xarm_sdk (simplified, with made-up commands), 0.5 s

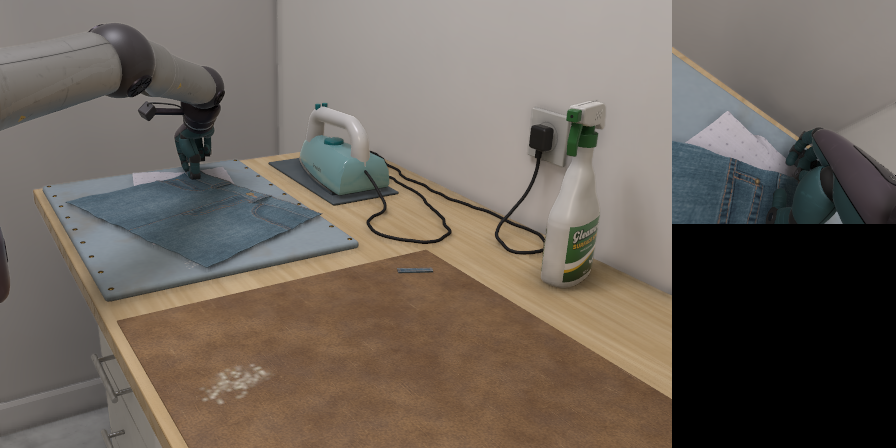R 684 446 10, 4 0 -100, 31 95 2, 18, tips 17 23 106, 17 71 108, 6 43 74, -10 40 66, -22 39 60. Camera -77 -815 487, 63 68 -37, 74 -68 1
arm.set_servo_cartesian([684.0, 445.6, 9.8, 179.1, 2.4, 162.0])
arm.set_gripper_position(164)
arm.move_thumb(17.2, 23.4, 106.4)
arm.move_index(16.8, 70.5, 107.6)
arm.move_middle(6.3, 43.2, 74.4)
arm.move_ring(-9.8, 40.3, 66.3)
arm.move_little(-21.7, 38.9, 59.7)

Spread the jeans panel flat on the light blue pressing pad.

arm.set_servo_cartesian([700.2, 461.3, 10.7, 177.1, 3.7, 156.3])
arm.set_gripper_position(163)
arm.move_thumb(16.4, 22.8, 106.8)
arm.move_index(17.1, 70.9, 107.3)
arm.move_middle(6.3, 43.2, 74.5)
arm.move_ring(-9.9, 40.6, 65.7)
arm.move_little(-21.5, 38.9, 59.8)
